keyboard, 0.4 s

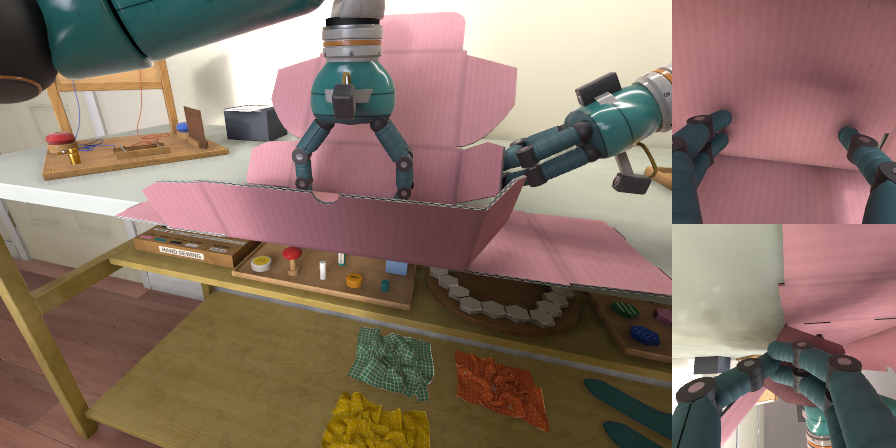R 186 109 371, -80 53 27, -32 0 -95, 0, tips 0 -12 139, 12 -6 139, -12 -6 139. L 20 135 371, 2 100 5, -98 1 20, 100, tips 0 59 146, 12 -55 147, -12 -60 147. Base. Head 17 25. Camera 935, 0 43 90, 100 0 0

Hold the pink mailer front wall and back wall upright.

R> a36 r6 w5 thumb 0 -17 9 index 0 18 10 middle 0 17 9 L> z2 thumb 0 2 -1 index 0 -4 -1
